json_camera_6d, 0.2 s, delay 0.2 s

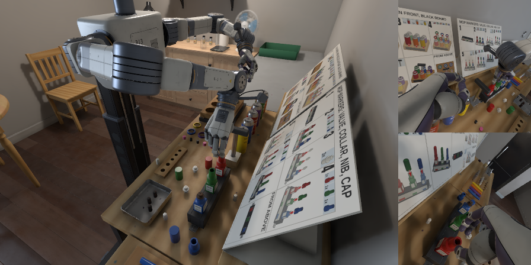R 76 58 663, 1 81 59, -41 54 -73, 27, tips 15 26 124, 23 67 125, 6 68 125, -10 40 66, -22 39 59. L 162 -228 836, -56 83 -3, -68 -43 59, 0, tips 33 -78 95, 28 -110 121, 5 -40 64, -9 -38 59, -22 -37 55. Base. Camera 601, -1 -80 -60
{"right": {"position": [0.076, 0.058, 0.663], "rotation": [0.912, 0.240, -0.334, -0.411, 0.542, -0.733], "gripper": 0.027, "thumb": [0.015, 0.026, 0.124], "index": [0.023, 0.067, 0.125], "middle": [0.006, 0.068, 0.125], "ring": [-0.010, 0.040, 0.066], "little": [-0.022, 0.039, 0.059]}, "left": {"position": [0.162, -0.228, 0.836], "rotation": [-0.478, -0.354, -0.804, -0.677, -0.434, 0.594], "gripper": 0.000, "thumb": [0.033, -0.078, 0.095], "index": [0.028, -0.110, 0.121], "middle": [0.005, -0.040, 0.064], "ring": [-0.009, -0.038, 0.059], "little": [-0.022, -0.037, 0.055]}, "base": [0.000, 0.000, 0.000]}

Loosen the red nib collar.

{"right": {"position": [0.077, 0.058, 0.667], "rotation": [0.902, 0.255, -0.349, -0.432, 0.541, -0.721], "gripper": 0.027, "thumb": [0.015, 0.026, 0.124], "index": [0.023, 0.067, 0.125], "middle": [0.006, 0.067, 0.125], "ring": [-0.010, 0.040, 0.066], "little": [-0.021, 0.039, 0.059]}, "left": {"position": [0.161, -0.228, 0.834], "rotation": [-0.479, -0.353, -0.804, -0.677, -0.434, 0.594], "gripper": 0.000, "thumb": [0.033, -0.078, 0.095], "index": [0.028, -0.111, 0.121], "middle": [0.005, -0.041, 0.064], "ring": [-0.010, -0.038, 0.058], "little": [-0.022, -0.037, 0.054]}, "base": [0.000, 0.000, 0.000]}
